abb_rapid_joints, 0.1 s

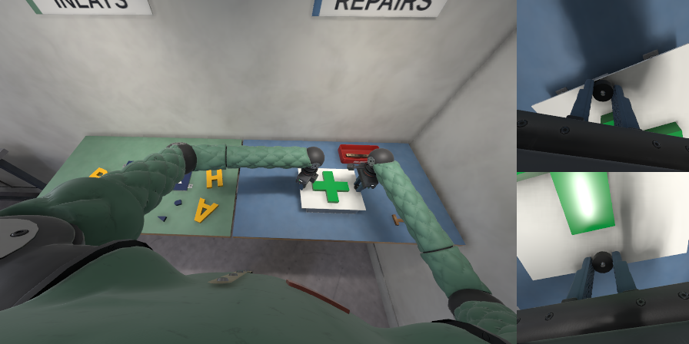R joints 17 36 -26 98 40 -97 105, 703 -349 63, 0 0 -100, 98 20 0, 27. L joints 52 19 -84 94 53 -85 -42, 655 -91 62, 0 0 -100, 90 -44 0, 27. Torso joints 930. Base. Camera 136 12 858, 56 13 -82, 22 -98 0
T_ROB_R: MoveAbsJ [17.4,35.9,-26.4,98.2,39.5,-97.0,105.0], vmax, fine, tool0;
T_ROB_R: g_MoveTo 26.8;
T_ROB_L: MoveAbsJ [51.6,18.7,-83.9,93.6,53.0,-85.4,-41.8], vmax, fine, tool0;
T_ROB_L: g_MoveTo 26.5;
Set_torso [929.5];
Set_base [0.0,0.0,0.0];

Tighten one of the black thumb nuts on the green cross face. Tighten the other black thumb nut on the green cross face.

T_ROB_R: MoveAbsJ [14.7,30.8,-19.7,98.2,34.0,-100.5,130.2], vmax, fine, tool0;
T_ROB_R: g_MoveTo 16.6;
T_ROB_L: MoveAbsJ [55.5,18.9,-89.1,93.7,56.2,-82.1,-68.8], vmax, fine, tool0;
T_ROB_L: g_MoveTo 17.4;
Set_base [0.0,0.1,0.0];
